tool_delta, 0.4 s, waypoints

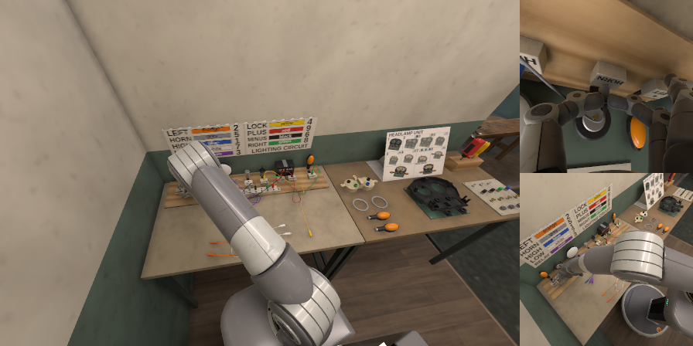R -354 830 728, -33 78 53, -86 0 -52, 4, tips 0 -16 159, 30 94 177, 0 12 161, -30 95 176. Base. Camera 889, 0 71 71, 100 0 0

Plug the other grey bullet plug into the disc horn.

R508499510500501500496t500517489i500499500m500473481r500500500 B500500500
